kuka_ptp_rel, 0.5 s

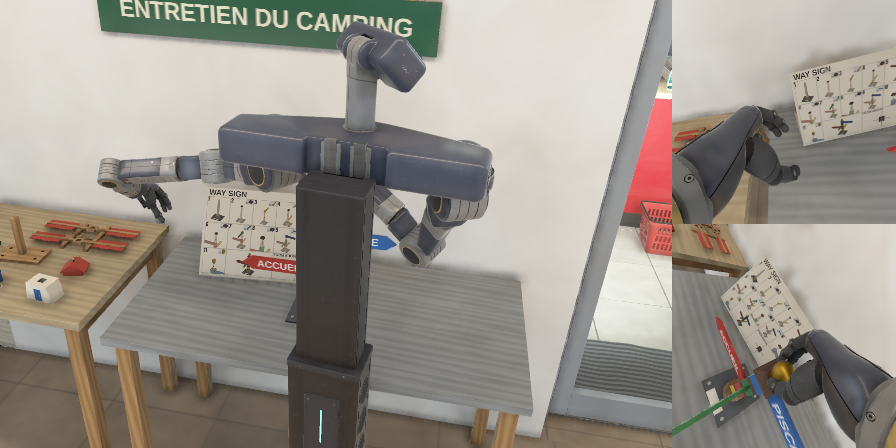R joints -32 43 -36 85 9 -86 26, 390 218 1086, 1 0 -100, 73 68 1, 25, tips 23 26 123, 23 65 124, 5 66 125, -10 43 56, -22 41 51. L joints 60 71 81 40 -30 -96 -72, 314 684 1039, 15 -40 -91, -94 -35 0, 56, tips 15 -12 125, 24 -82 125, 6 -83 125, -10 -40 66, -21 -40 59. Torso joints 744. Base. Camera -1131 -315 1938, 84 26 -48, 31 -95 3

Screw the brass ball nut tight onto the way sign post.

R: PTP_REL {A1 -0.19, A2 0.31, A3 0.08, A4 0.01, A5 -0.12, A6 -0.45, A7 0.36}
R: GRIP(31.2)
R: SET_thumb({thumb_x -3.4, thumb_y -37.8, thumb_z 14.5})
R: SET_index({index_x 3.2, index_y 22.5, index_z 7.5})
R: SET_middle({middle_x -0.7, middle_y 20.3, middle_z 8.0})
L: PTP_REL {A1 0.07, A2 0.01, A3 -0.02, A4 -0.19, A5 -0.02, A6 0.10, A7 0.06}
L: GRIP(56.0)
